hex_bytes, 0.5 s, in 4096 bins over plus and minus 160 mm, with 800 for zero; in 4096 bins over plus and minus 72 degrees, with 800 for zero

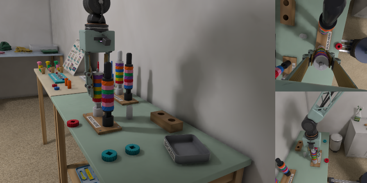R -156 253 890, 0 100 0, -87 0 -50, 44. Camera 377, 1 27 96, 100 -3 0

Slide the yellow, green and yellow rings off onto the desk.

8007FD4DF800800800CD2
